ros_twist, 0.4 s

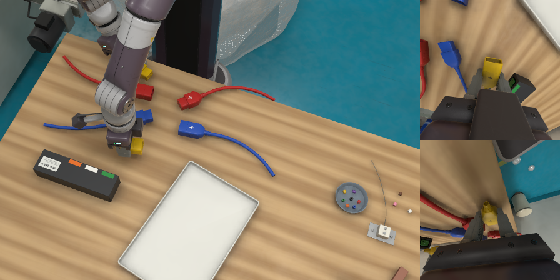R 273 -54 25, 21 46 -86, -92 39 -1, 33. L 521 -17 59, 0 0 -100, 100 10 0, 33. Camera 1017 211 1163, -44 -3 -90, -17 98 5

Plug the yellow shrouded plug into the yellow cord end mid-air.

right_twist: {linear: {x: -0.002, y: -0.001, z: 0.018}, angular: {x: 0.00, y: 0.00, z: 0.00}}
right_gripper: {position: 0.023}
left_twist: {linear: {x: -0.059, y: 0.080, z: 0.100}, angular: {x: 0.08, y: 0.02, z: -0.34}}
left_gripper: {position: 0.023}
